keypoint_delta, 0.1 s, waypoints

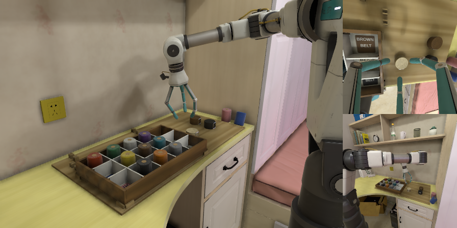R 58 369 1037, 18 97 13, 90 -22 37, 62, tips 0 -38 200, 33 19 200, -32 18 200. Base. Camera 494, 0 34 94, 100 0 0

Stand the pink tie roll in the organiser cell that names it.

R618501609511503498500491531t500500500i500500500m500500500 B500500500
